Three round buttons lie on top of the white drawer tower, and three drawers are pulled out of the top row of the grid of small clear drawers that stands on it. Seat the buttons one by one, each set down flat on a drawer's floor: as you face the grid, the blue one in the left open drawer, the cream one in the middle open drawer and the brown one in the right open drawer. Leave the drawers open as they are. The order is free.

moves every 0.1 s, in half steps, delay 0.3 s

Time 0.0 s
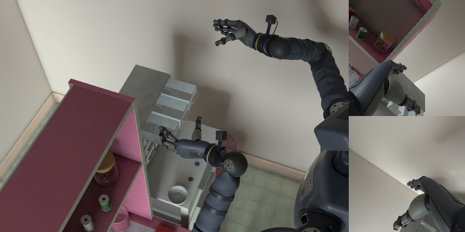C553 R529758530401514499501514599096t515488623i521606624m504606625r487607622l472604602e627798541 L497773445477521595596489526096t515512623i521394624m504394625r487393622l472396602e510819356

hold
Rm500498500
Ri498500500m500481499r500489501l500498501
Ri496500500m500456485r500458494l502476507
Ri495500500m502446462r502437467l506446496
Rm502461457r503451448l507440468
Ri498500500m502484470r502479458l505463455
Rl501490466
Rm500499494
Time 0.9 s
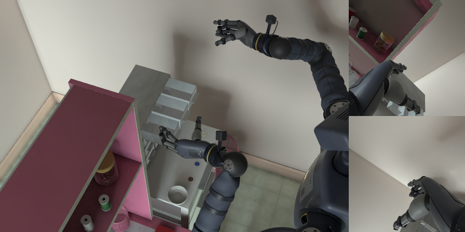C553 R529758530401514499501514599080t515488623i517606624m504560608r488560612l474575609e627798541 L497773445477521595596489526096t515512623i521394624m504394625r487393622l472396602e510819356

Rm500500496r500500498l500502495
R499500497r500500498l500501497
R495504492496496500500r500500498l501500498
R488512482491490501500r500500498e500502500
R480520469487484501500e502502501
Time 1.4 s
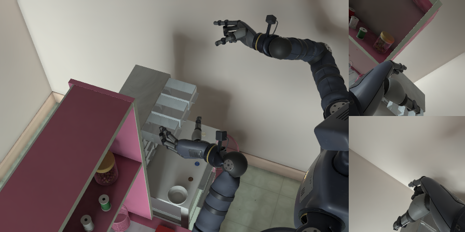C553 R529758530401514499501514599072t515488623i515605624m506544576r490539570l478539562e627798541 L497773445477521595596489526096t515512623i521394624m504394625r487393622l472396602e510819356

R472526455478478502500e498500499
R467532440470472501500r500501499e496500499
R466538427461468500500e497504501
R468544415453464499500e496502499
R473546404443462497500e496508500
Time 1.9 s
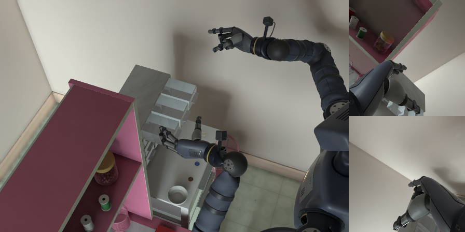C553 R525762522402512486490525596072t515488623i515606624m506544575r490539567l479539560e626799541 L497773445477521595596489526096t515512623i521394624m504394625r487393622l472396602e510819356

R480546396431462495500e494504498
R489542391422462491500e496506499
R496536387413462486500e496504499
R506528389404466478500e493504497 L501500498
R512518397396470470500e493506497
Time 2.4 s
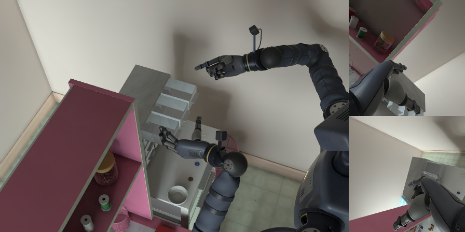C553 R517773497412497453463566565072t515488623i515606624m506544575r490540567l479539560e624800540 L497773445477521595596489526096t515512623i521394624m504394625r487393622l472396602e510819356

R514510409390474464500e493508497
R512502425384478455500e491510496
R507498443383484448500e489510496
R499498459380490443500e489510496
R490498477380494439500e492508499
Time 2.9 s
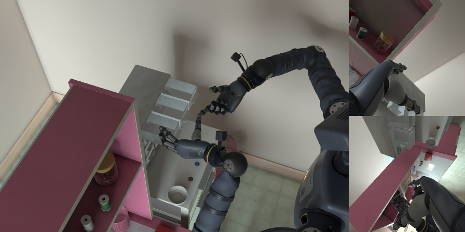C553 R518778468422464448475593473072t515488623i515606624m506544575r490540567l479539560e622802540 L497773445477521595596489526096t515512623i521394624m504394625r487393622l472396602e510819356

R481504495381498435500e489510496
R470510512385506436500
R462516526396512443500
R460522536405518451500
R462530543416522457500
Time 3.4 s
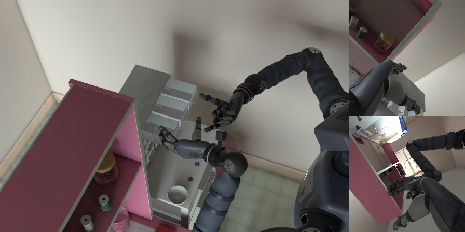C553 R516779460405472485512514402072t515488623i515606624m506544575r490540567l479539560e620804539 L497773445477521595596489526096t515512623i521394624m504394625r487393622l472396602e510819356

R467538547427526461500e488502498
R471544547435528464500e487496499
R478548545442528467500e488498498
R484552541448526469500e492498499
R490552537454526474500e492500499
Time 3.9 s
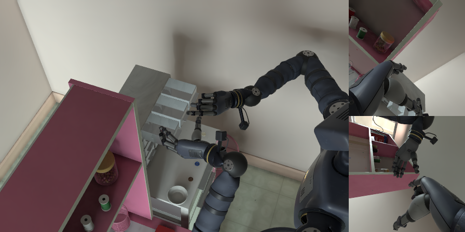C553 R505788472402516509482432429072t515488623i515606624m506544575r490540567l479539560e616806538 L497773445477521595596489526096t515512623i521394624m504394625r487393622l472396602e510819356

R494550532464526477500e490500498
R498546527470522478500e492498499
R500538522475518482500e494498500
R502530516482516486500
R502520511488512491500
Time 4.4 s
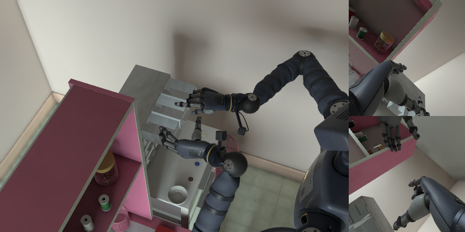C553 R502803483414548517449418475072t515488623i515606624m506544575r490540567l479539560e614806538 L497773445477521595596489526096t515512623i521394624m504394625r487393622l472396602e510819356

R502512507493506495500
hold
R500502500501500498500
hold
hold
